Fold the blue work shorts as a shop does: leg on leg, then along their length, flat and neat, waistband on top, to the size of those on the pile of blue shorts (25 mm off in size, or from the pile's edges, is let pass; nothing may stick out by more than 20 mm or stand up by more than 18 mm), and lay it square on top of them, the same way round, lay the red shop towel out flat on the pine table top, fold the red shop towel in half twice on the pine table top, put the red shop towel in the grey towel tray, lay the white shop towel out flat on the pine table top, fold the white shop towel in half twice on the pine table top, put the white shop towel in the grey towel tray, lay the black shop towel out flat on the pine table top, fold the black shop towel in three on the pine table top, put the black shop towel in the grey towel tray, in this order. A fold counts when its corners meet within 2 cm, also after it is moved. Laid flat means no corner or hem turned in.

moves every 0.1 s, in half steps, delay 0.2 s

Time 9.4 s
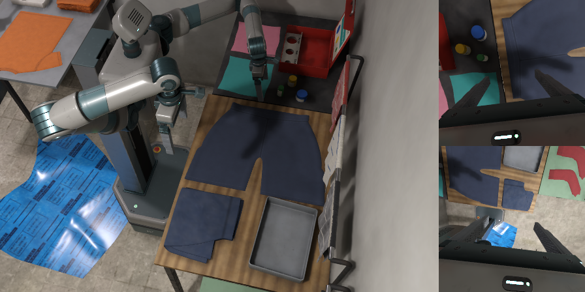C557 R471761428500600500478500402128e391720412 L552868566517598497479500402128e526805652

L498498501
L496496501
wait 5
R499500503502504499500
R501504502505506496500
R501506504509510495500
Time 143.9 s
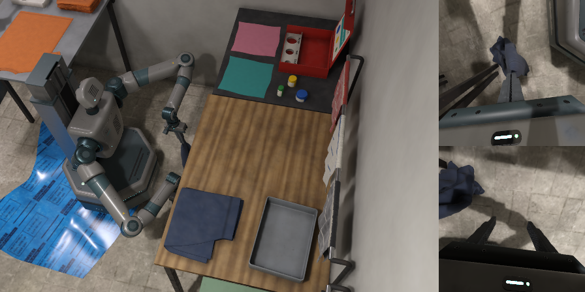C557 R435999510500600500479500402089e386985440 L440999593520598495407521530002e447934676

R500490500e504490501 L500490500e500490502
R500482500e504482501 L500482500e500482502
R498474500e502472502 L498474500e500474500
R498466500e501466504 L498466500e500468500
R500458500e501460504 L498458500e500460500
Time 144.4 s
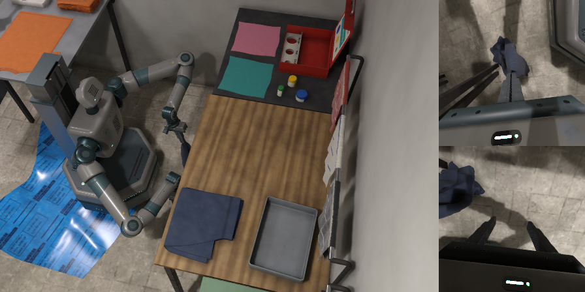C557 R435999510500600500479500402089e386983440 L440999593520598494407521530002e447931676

R500450500e501454504 L498450500e500452502
R500444500e502448502 L498442500e498446502
R498436500e504444501 L498434500e498442502
R498436500e504446501 L500436500e498442502
R500440500e502450502 L500440500e498446502
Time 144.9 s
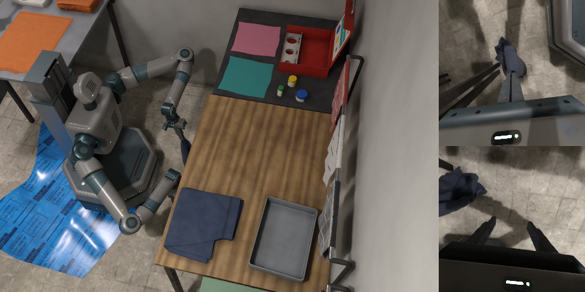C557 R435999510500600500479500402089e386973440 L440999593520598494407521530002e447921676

R500450500e501452504 L500448500e500452500
R500448500e501450504 L498446500e500450500
R500446500e501448504 L498446500e500448500
R500444500e502446502 L498444500e500446500
R500446500e502448502 L500446500e500448500
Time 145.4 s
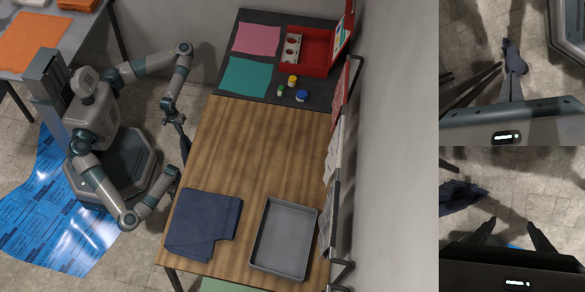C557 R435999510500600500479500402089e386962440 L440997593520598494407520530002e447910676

R498450500e502450502 L500448500e500450500
R498450500e500452502 L500448498e500452500
R498450500e500452502 L498448498e500452500
R500448500e500452502 L498446500e500450500
R500448500e500452502 L498446500e500450502
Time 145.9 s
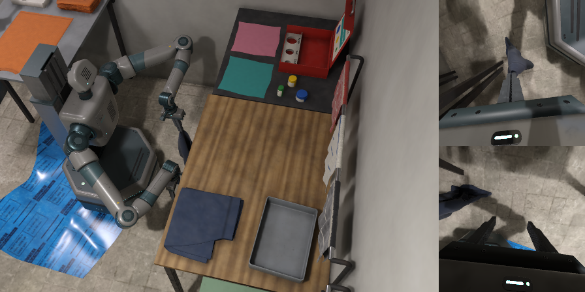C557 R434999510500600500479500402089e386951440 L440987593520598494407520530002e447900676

R500448500e500450502 L498446500e498450502
R500448500e502450502 L498446500e500450502
R498450500e502452502 L498450500e500452502
R498450500e502454502 L498450500e500452502
R498452500e500456502 L498452500e500454502
